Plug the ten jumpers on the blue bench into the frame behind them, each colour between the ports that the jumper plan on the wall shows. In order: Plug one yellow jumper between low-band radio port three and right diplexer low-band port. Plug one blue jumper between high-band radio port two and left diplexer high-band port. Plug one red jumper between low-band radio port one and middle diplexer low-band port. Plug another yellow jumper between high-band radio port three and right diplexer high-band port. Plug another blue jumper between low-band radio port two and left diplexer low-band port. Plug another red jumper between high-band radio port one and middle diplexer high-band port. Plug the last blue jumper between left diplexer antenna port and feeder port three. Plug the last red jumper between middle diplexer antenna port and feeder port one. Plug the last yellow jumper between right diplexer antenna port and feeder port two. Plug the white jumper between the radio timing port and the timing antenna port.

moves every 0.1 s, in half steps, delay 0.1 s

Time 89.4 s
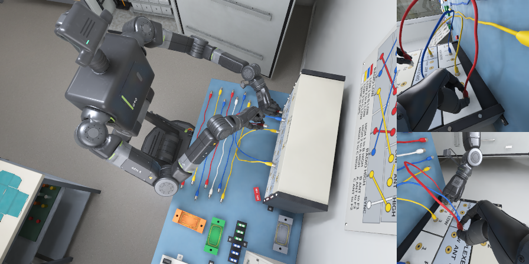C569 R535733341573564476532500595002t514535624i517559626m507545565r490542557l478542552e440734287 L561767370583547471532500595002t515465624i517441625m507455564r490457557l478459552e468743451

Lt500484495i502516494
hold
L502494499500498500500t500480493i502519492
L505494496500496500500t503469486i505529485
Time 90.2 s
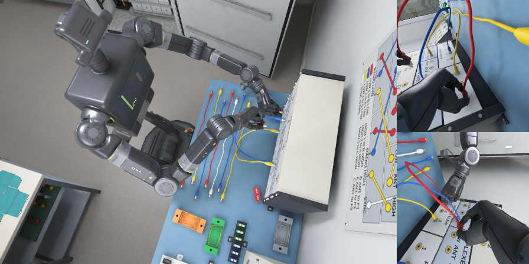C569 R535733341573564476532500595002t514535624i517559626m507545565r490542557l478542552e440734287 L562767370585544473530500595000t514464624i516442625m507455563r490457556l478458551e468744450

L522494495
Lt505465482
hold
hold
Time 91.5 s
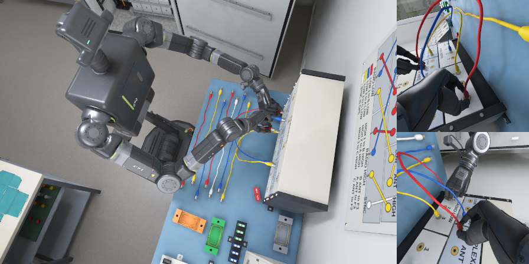C569 R544740339571565473535500594002t514535624i517559626m507545565r490542557l478542552e442733290 L561766370585546473530500595008t515469624i516437625m507455564r490458557l478459551e468744452

L435438519505500515500m499502505r500501503l500501504
R499498498 L424428524505500515500m500501503r500500502
Ri501491497m500500501 L419426523505500515500m500500502r500500502l500500502
L417424524505500515500r500500502
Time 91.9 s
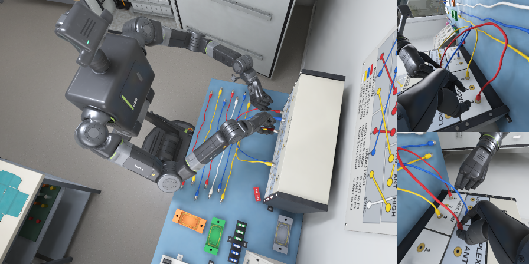C569 R547742338572564474535500594002t514535625i515560626m507545564r490542557l478542552e442733291 L549755374580555475530500595011t515472624i515434625m506458571r490459562l478460557e465741461

L424426526505496515500m500499502r500500502
R497498497 L445432532504488511500l501500501
L466438538502478508500r500500501e494488521
L485446540501468504500r500501501l500500501
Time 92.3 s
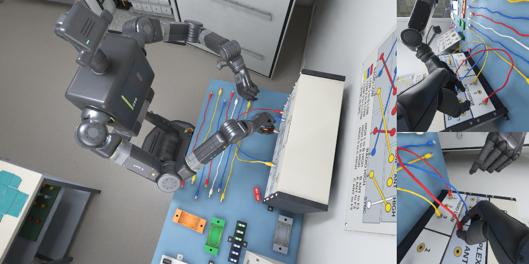C569 R547742338572564473535500594002t514535625i516559626m507545565r490542557l478542552e442733291 L533739382575564481524500597012t515472624i515434625m507457574r490459565l479461559e463735471

L496452541500464500500
L500464534500470500500
L500474525500480500500
L500484513500490500500
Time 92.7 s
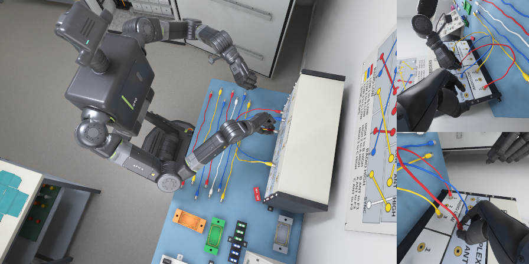C569 R547742338572564474535500594002t514535625i516559626m507545565r490542557l478542552e442733291 L532730390576564498502500600012t515472624i515434625m507457574r490460566l478461559e463734472

hold
hold
hold
hold
R504496499500498500500
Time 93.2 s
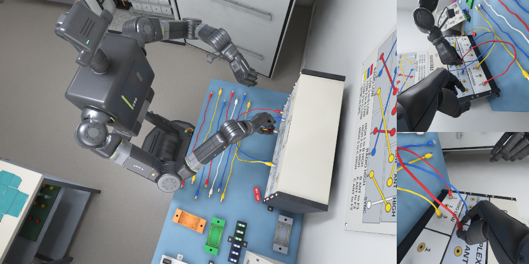C569 R547743338572564473535500594002t514535625i516559626m507545565r490542557l478542552e442733291 L533729392576564500499500600012t515472624i515434625m507457574r490460566l478461559e463734472

R510494497
R512494498500496500500
R511496496
R511496494
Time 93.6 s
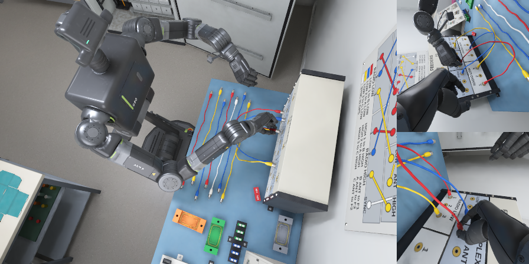C569 R549742338572565475533500595002t514535625i516559626m507545565r490542557l478542552e443732291 L533729392576564500499500600012t515472624i515434625m507457574r490460566l478461559e463734472

R509496495498500494500t500509497
R505498494495502483500
R502500493493504471500t500511496i502489496m500500499
R501500491492504469500t500513496i502488496r500501499l500500499
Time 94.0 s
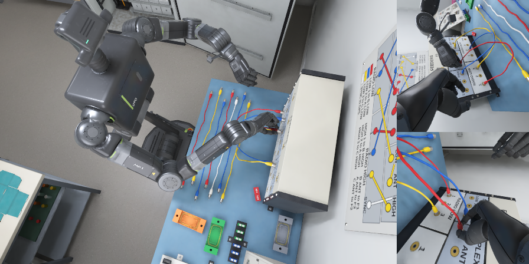C569 R551742338577559473533500594002t514535625i516559626m507545565r490542557l478542552e443732291 L532729392577564500499500600012t515472624i515434625m507457574r490460566l478461559e463734472

R501500491491504471500t500514495i502486495
R503498491494502481500t500516495i502485495m500500499
Rt501517494i503484494
hold
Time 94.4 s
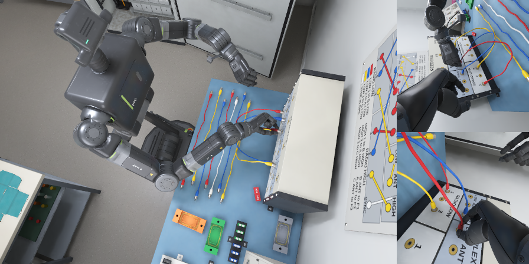C569 R551742338584544470534499594001t514536624i516559626m507545563r490543556l478542551e438738292 L532729392577564500499500600012t515472624i515434625m507457574r490460566l478461559e463734472

Rt501517494
hold
Rt501521492i502480492
R506496492499502498500t503531485i504470485
